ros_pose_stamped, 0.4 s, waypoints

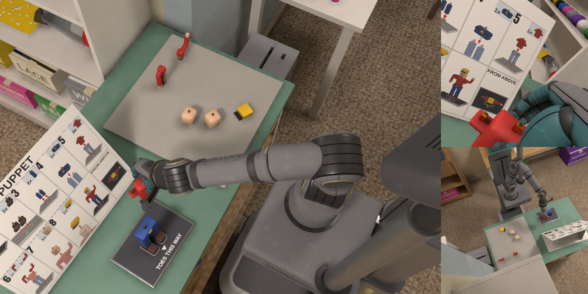R 452 188 180, 8 17 -98, 91 -42 0, 26, tips 13 21 104, 18 60 105, 3 60 105. Base. Camera 124 475 1198, 18 -41 -89, -88 -47 3
pose: {position: {x: 0.4523, y: 0.1884, z: 0.1804}, orientation: {x: -0.839, y: -0.536, z: -0.079, w: 0.050}}
gripper: {position: 0.0261}
thumb: {thumb_x: 0.0130, thumb_y: 0.0213, thumb_z: 0.1040}
index: {index_x: 0.0176, index_y: 0.0598, index_z: 0.1050}
middle: {middle_x: 0.0030, middle_y: 0.0601, middle_z: 0.1047}
base: {forward: 0.0000, left: 0.0000, turn_left: 0.000}

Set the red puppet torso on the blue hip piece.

pose: {position: {x: 0.4115, y: 0.2604, z: 0.2110}, orientation: {x: -0.726, y: -0.682, z: -0.067, w: 0.066}}
gripper: {position: 0.0118}
thumb: {thumb_x: 0.0139, thumb_y: 0.0357, thumb_z: 0.1001}
index: {index_x: 0.0171, index_y: 0.0504, index_z: 0.1027}
middle: {middle_x: 0.0037, middle_y: 0.0549, middle_z: 0.1036}
base: {forward: 0.0002, left: 0.0000, turn_left: 0.000}
